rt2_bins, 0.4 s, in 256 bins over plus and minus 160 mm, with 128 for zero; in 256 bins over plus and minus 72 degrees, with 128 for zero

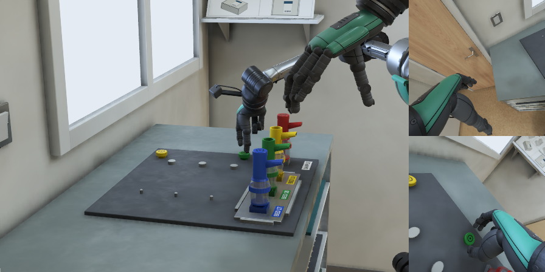R 447 -456 51, 0 -1 -100, 0 -100 1, 44, tips 15 17 124, 23 76 125, 6 76 125, -10 40 66, -21 40 59. L 422 266 336, -1 0 -100, -100 -3 1, 96, tips 15 12 123, 21 -106 124, 4 -106 125, -13 -107 122, -28 -104 102. Base. Camera 678 1174 553, -7 -96 -28, -100 8 -2

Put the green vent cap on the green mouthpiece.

0 129 131 113 128 128 128 163 128 132 128 128 123 128 128 125 128 128 128 128 128 128 128 128 128 128 128 128 128 0 128 128 128 128 128 128 128 128 128 128 128 128 128 128 128 128 128 128
